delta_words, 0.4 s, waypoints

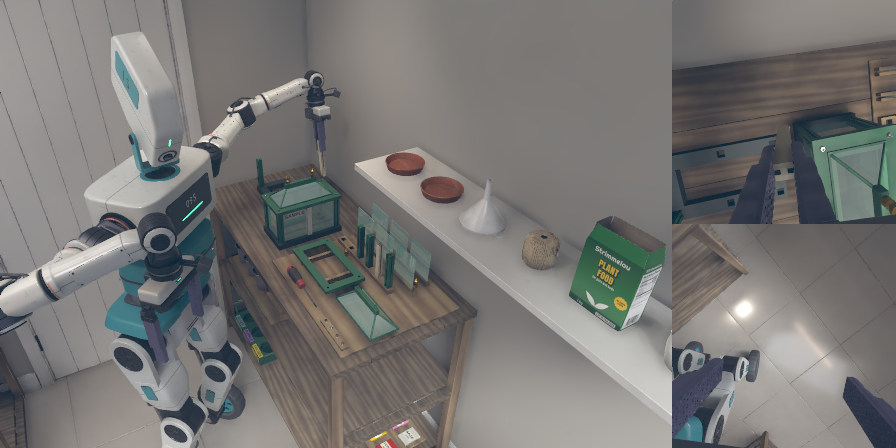R -332 817 797, 0 100 0, -32 0 -95, 128. L -60 896 1857, 8 99 -12, 48 -15 -87, 17. Base. Camera 1159, 0 56 83, 100 0 0

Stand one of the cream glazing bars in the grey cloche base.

R right 0 L left 81 down 86 away 66 tipaway 7 tipleft 5 close 17 B500500500
